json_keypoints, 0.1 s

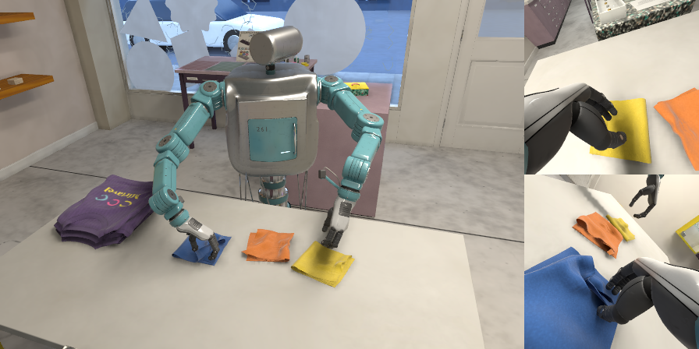R 617 -252 818, 0 1 -100, 34 94 1, 33, tips 15 23 124, 21 71 125, 4 71 125. L 661 128 901, -31 -32 -90, -95 10 29, 34, tips 15 -22 124, 21 -71 125, 4 -71 125. Base. Camera 1570 -64 1618, -88 1 -48, 3 100 -4
{"right": {"points": [616.3, -252.8, 937.7, 607.7, -276.7, 817.4, 625.9, -226.5, 818.0], "thumb": [14.9, 22.9, 124.4], "index": [21.0, 71.3, 125.0], "middle": [4.1, 71.2, 124.8]}, "left": {"points": [698.0, 166.8, 1008.1, 635.6, 130.8, 908.4, 687.1, 125.5, 892.7], "thumb": [14.6, -22.1, 124.1], "index": [21.0, -71.2, 125.0], "middle": [4.1, -71.3, 125.2]}, "base": [0.0, 0.0, 0.000]}

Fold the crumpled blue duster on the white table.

{"right": {"points": [617.1, -250.0, 934.7, 605.3, -280.9, 814.6, 627.9, -218.5, 814.7], "thumb": [14.9, 14.9, 124.4], "index": [21.0, 75.8, 125.0], "middle": [4.1, 77.8, 125.8]}, "left": {"points": [698.4, 166.8, 1007.8, 635.9, 130.7, 908.2, 687.5, 125.4, 892.4], "thumb": [14.7, -21.9, 124.2], "index": [20.9, -70.7, 125.0], "middle": [4.1, -70.9, 125.2]}, "base": [0.0, -0.1, 0.000]}
